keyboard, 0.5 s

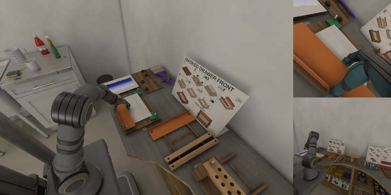R -194 647 548, -15 99 -6, 88 16 44, 68, tips 12 -6 105, 17 75 105, 3 75 105. Base. Camera 703, -4 71 71, 100 5 0

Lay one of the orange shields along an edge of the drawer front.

> f11 i3 l7 x17 thumb 1 0 0 middle 0 1 0
